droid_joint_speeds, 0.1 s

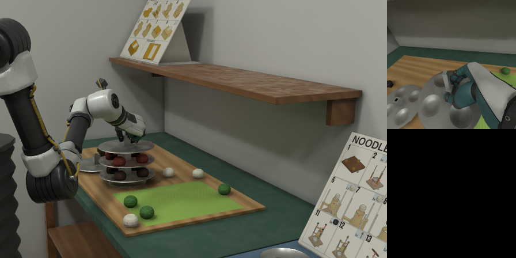R joints 9 12 111 -6 -69 75, 536 -310 162, 56 34 -76, 53 -85 1, 17, tips 15 29 124, 24 61 126, 5 61 126, -10 43 56, -22 41 51. Torso joints 388. Base. Camera -989 -723 540, 97 13 -22, 13 -99 1

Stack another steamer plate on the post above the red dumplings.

[-0.12, 0.32, 0.40, 0.25, -0.30, 0.13, 0.76, 0.000, -0.028, 0.002, 0.003, 0.027, 0.002, 0.000, 0.016, 0.002, 0.000, 0.000, 0.000, 0.000, 0.000, 0.000, 0.000, 0.000, 0.000, 0.00]
